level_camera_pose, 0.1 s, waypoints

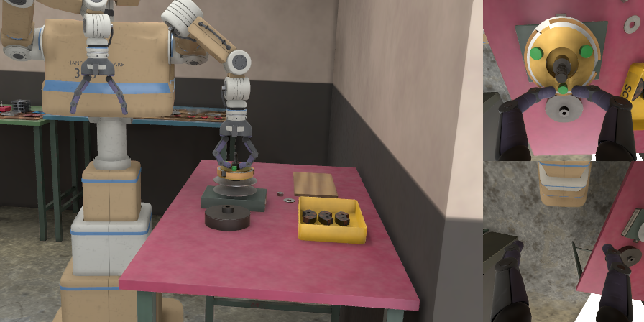R -406 233 1556, 0 100 0, 100 0 9, 126, tips 0 -74 146, 0 74 147. L -7 393 1536, 0 100 0, 100 0 -9, 23, tips 0 20 130, 0 -19 131. Base. Camera 513, 1 23 97, 100 -3 0
R399558639500600500600500509126t500500500i500500500 L498598634500600500600500491023t500500500i500500500 B500500500

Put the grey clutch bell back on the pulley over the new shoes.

R398558639500600500600500509126 L498598634500600500600500491029t500503500i500497500 B499500500
